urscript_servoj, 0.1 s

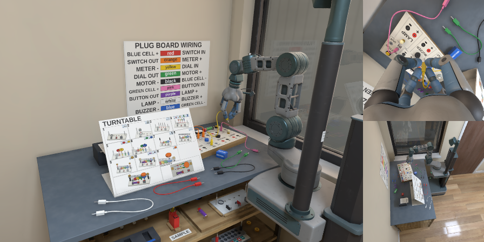R joints 23 -26 -7 113 -2 65 -96, 544 -39 186, 16 2 -99, -19 98 -1, 17, tips 0 -18 157, 18 0 158, 0 18 158, -18 0 157. Torso joints 562. Base. Camera -468 866 610, 81 -49 -33, -51 -86 2
servoj([0.3946, -0.4509, -0.1143, 1.9644, -0.0337, 1.1335, -1.6711])
rq_move(228)
set_thumb([0.000, -0.018, 0.157])
set_index([0.018, 0.000, 0.158])
set_middle([0.000, 0.018, 0.158])
set_ring([-0.018, 0.000, 0.157])
set_torso([0.562])
set_base([0.000, 0.000, 0.0000])

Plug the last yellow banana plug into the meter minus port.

servoj([0.4490, -0.4044, 0.0131, 1.8974, -0.2987, 0.9213, -1.6078])
rq_move(252)
set_middle([0.000, 0.001, 0.149])
set_ring([-0.001, 0.000, 0.149])
set_base([0.000, 0.000, 0.0003])
